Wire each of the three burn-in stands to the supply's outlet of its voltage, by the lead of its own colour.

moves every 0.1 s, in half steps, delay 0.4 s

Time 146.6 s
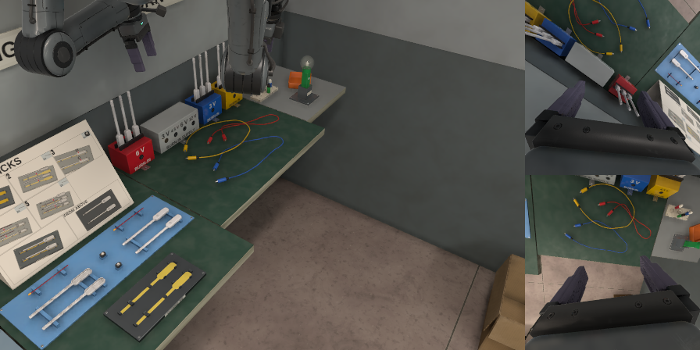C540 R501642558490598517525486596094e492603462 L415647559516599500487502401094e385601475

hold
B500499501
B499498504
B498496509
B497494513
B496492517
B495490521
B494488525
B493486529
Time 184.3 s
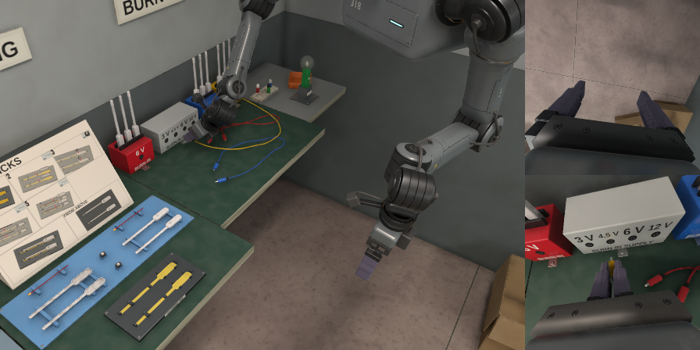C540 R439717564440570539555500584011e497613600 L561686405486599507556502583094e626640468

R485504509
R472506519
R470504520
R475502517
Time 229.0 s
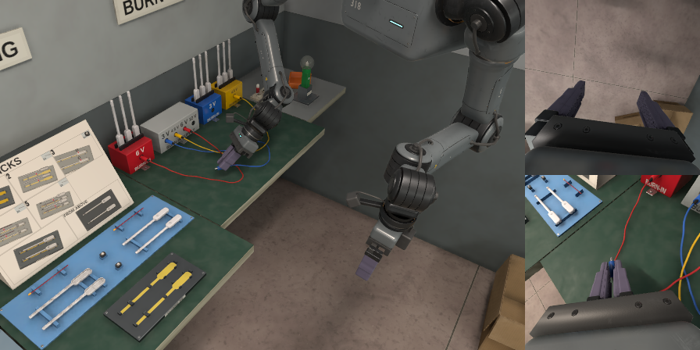C540 R470715526434572477467500594011e499617598 L561686406486599507556502583094e626640468

R500500611501536502500
R501500610500538500500
R503500612500538500500e501470524
R503500612500536500500
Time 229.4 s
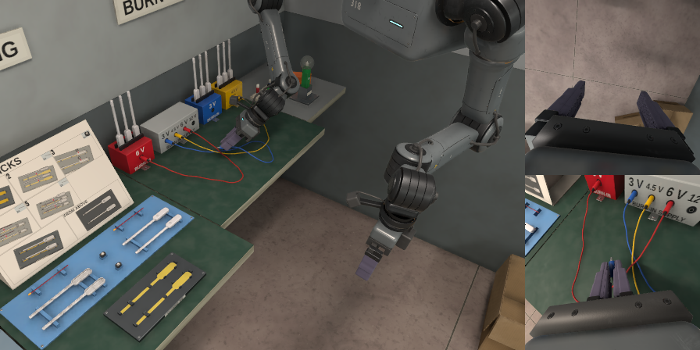C540 R471713550431572496494500600011e503611606 L561686406486599507556502583094e626640468

R501500610500536500500
R500502611502538499500
R498504605502536499500
R489510587500530500500
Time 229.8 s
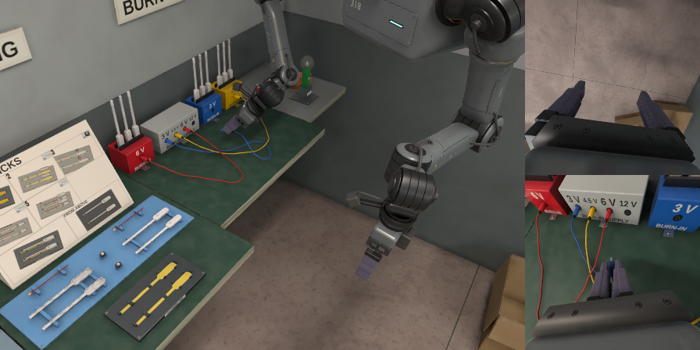C540 R471713575432572515522501597011e505606612 L561686406486599507555502583094e626640468

R481516567500524500500
R483516541500516500500
R487512520500508500500
R494508505
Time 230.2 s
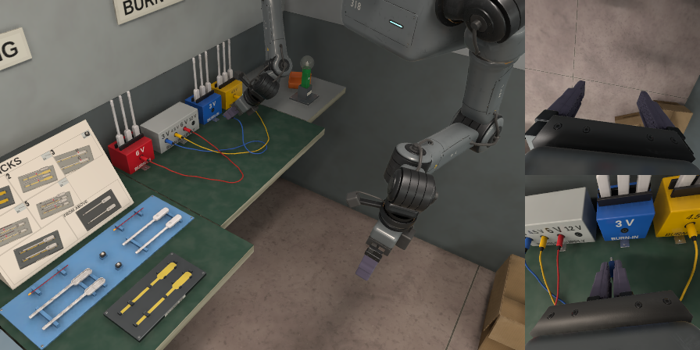C540 R470714599439571534548500588011e505598618 L561686406486599507556502583094e626640468

hold
hold
hold
R486502511
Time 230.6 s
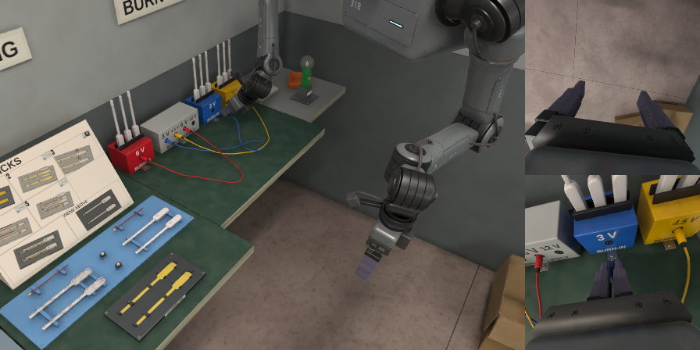C540 R467717607442571540557500582011e506596619 L561686406486599507556502583094e626640468

R472506519
R470504520
R475502517499500498500
R483500511
R486500508
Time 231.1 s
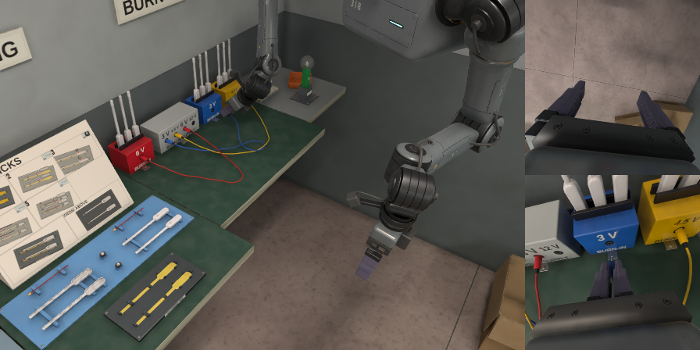C540 R466717607442571540557500582011e505596619 L562686405486599507556502583094e626640468

R488500507
R489498509
hold
hold
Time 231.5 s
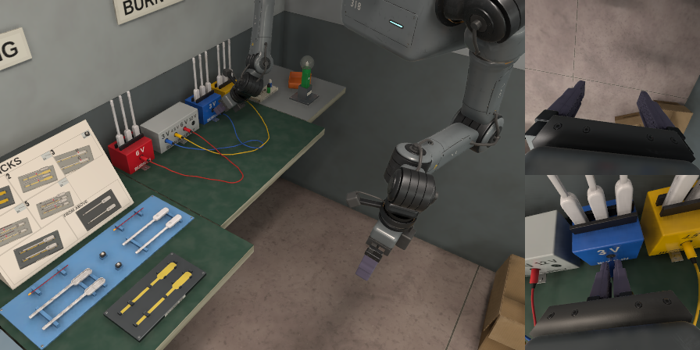C540 R460718611442572539557500582011e505595619 L561686406486599507556502583094e626640468

R486496511
R478494514
R473492518
R469490522
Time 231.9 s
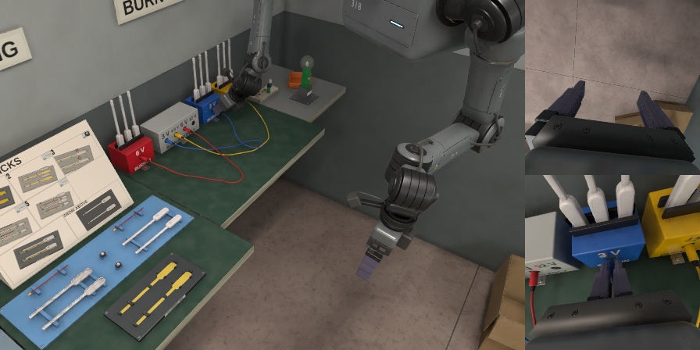C540 R459718611443572539556500583011e504594619 L562686405486599507556502583094e626640468

R469490522
hold
hold
hold
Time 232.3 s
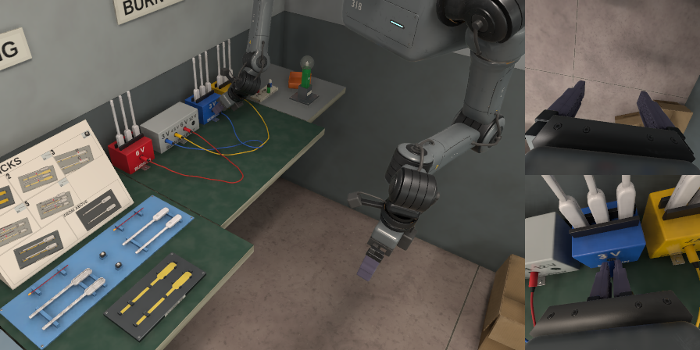C540 R459718612444573538556500583011e504593619 L562685405486599507556502583094e626640468

R490494507
R502498499
R504500499
hold
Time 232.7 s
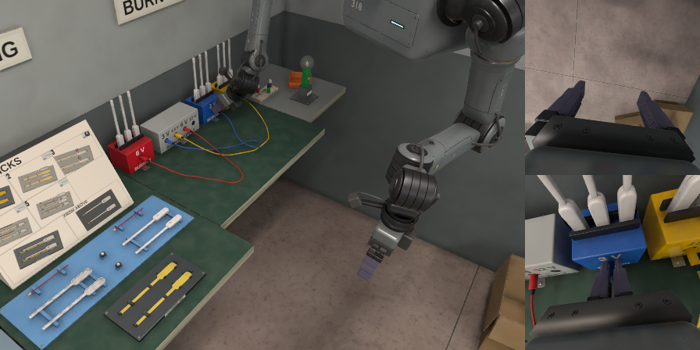C540 R458718612444574538556500583011e504593619 L562685405486599507556502583094e626640468

R504500499
hold
R503500498500500500521
hold
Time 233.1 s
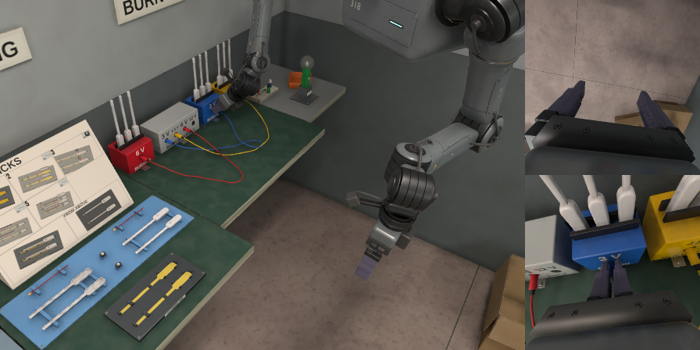C540 R458718612442572539557500583011e504595619 L561685406486599507556502583094e626640468

hold
hold
hold
hold
hold
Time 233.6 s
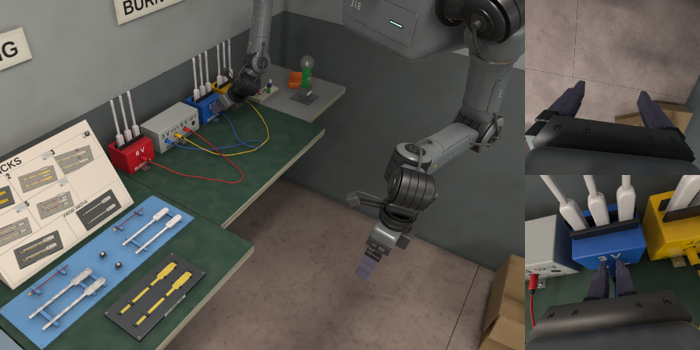C540 R458718612442572539556500583025e505595619 L561686406486599507556502583094e626640468

hold
R505488496
R512474493500500500540
R520456487500500500540
R528442481502500499540
R536428475500500500540
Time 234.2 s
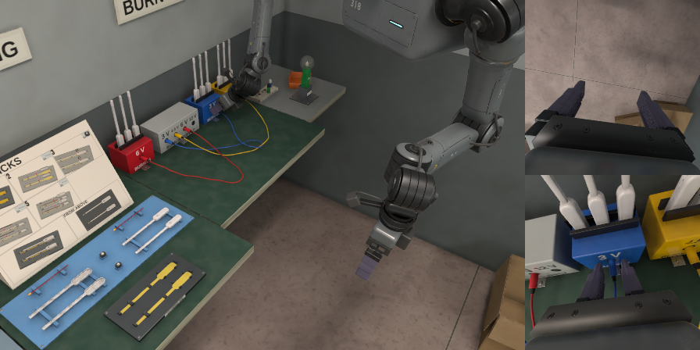C540 R459718612442572539557500582032e505595619 L561686406486599507556502583094e626640468

R541422471500500500540
R540430474500500500539
R533444477
R522462486
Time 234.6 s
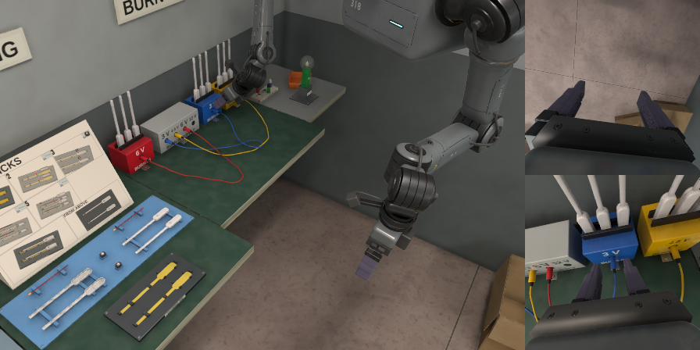C540 R464707608443572539556500583047e504587622 L561686406486599507556502583094e626640468

R512478493
R503490498
hold
hold
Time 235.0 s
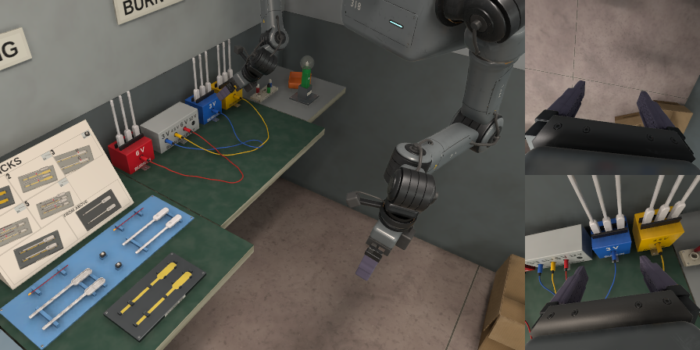C540 R472693603443572539557500582093e503577624 L561686406486599507556502583094e626640468

hold
hold
hold
hold
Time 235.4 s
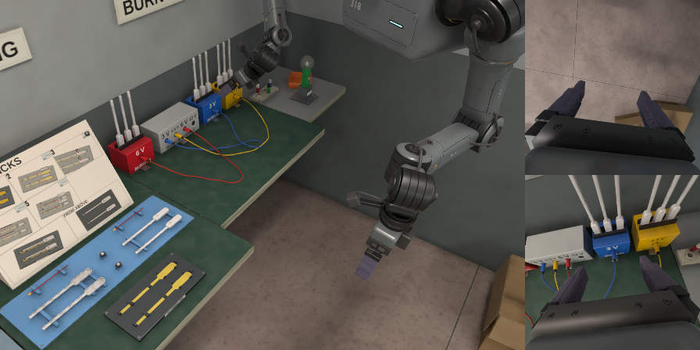C540 R473691602443572539557500582093e503576624 L561686406486599507556502583094e626640468

hold
hold
hold
hold
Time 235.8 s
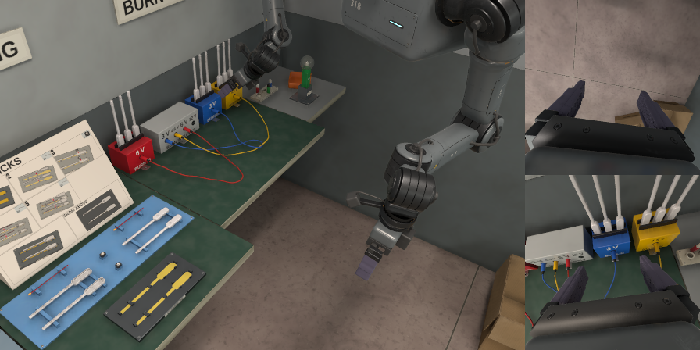C540 R473691602443572539557500582093e503576624 L561686406486599507556502583094e626640468

hold
hold
hold
hold
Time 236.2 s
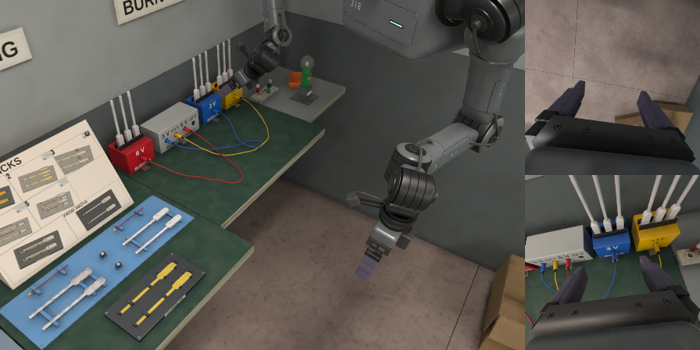C540 R473691602442572539557500582093e503576624 L561686406486599507556502583094e626640468

done
